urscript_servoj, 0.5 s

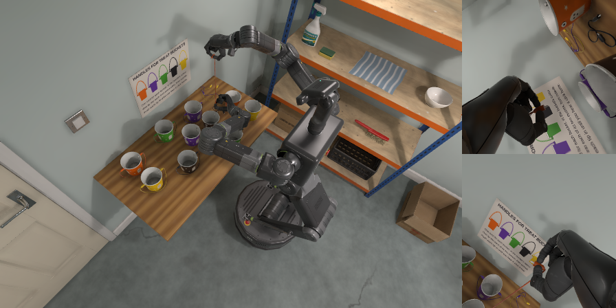R joints 114 12 -64 73 60 -89 45, 574 -3 1333, 30 6 -95, 93 18 31, 0, tips 18 35 107, 19 54 108, 7 45 63, -10 43 56, -22 42 51. L joints 95 16 -114 109 -1 -75 28, 561 -11 1024, 91 37 -18, -38 93 0, 0, tips 18 -36 107, 18 -58 109, 6 -43 74, -10 -40 66, -21 -39 59. Torso joints 301. Base. Camera -65 790 2143, 27 -45 -85, -80 -60 7
servoj([1.9947, 0.2085, -1.1169, 1.2676, 1.0436, -1.5559, 0.7914]) # right
rq_move(255) # right
set_thumb([0.018, 0.035, 0.107]) # right
set_index([0.019, 0.054, 0.108]) # right
set_middle([0.007, 0.045, 0.063]) # right
set_ring([-0.010, 0.043, 0.056]) # right
set_little([-0.022, 0.042, 0.051]) # right
servoj([1.6647, 0.2754, -1.9816, 1.8960, -0.0186, -1.3175, 0.4818]) # left
rq_move(255) # left
set_thumb([0.018, -0.036, 0.107]) # left
set_index([0.018, -0.058, 0.109]) # left
set_middle([0.006, -0.043, 0.074]) # left
set_ring([-0.010, -0.040, 0.066]) # left
set_little([-0.021, -0.039, 0.059]) # left
set_torso([0.301])
set_base([0.000, 0.000, 0.0000])

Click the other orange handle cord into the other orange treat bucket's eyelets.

rq_move(254) # right
set_thumb([0.018, 0.046, 0.102]) # right
set_index([0.022, 0.042, 0.099]) # right
set_little([-0.021, 0.041, 0.052]) # right
set_thumb([0.018, -0.035, 0.106]) # left
set_index([0.018, -0.057, 0.108]) # left
set_middle([0.006, -0.043, 0.071]) # left
set_ring([-0.010, -0.041, 0.063]) # left
set_little([-0.022, -0.040, 0.058]) # left
set_base([0.000, 0.000, -0.0003])
